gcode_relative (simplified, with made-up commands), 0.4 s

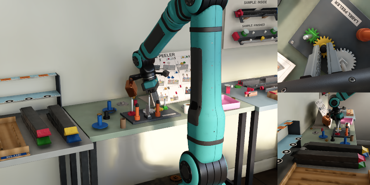R 521 67 41, -11 -28 -95, -94 34 1, 12. Camera -1042 405 568, 95 -15 -28, -16 -99 -1

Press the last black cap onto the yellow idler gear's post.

G91 G1 X-0.3 Y0.2 Z-0.5 A0.1 B-0.4 C-0.1 S30.3
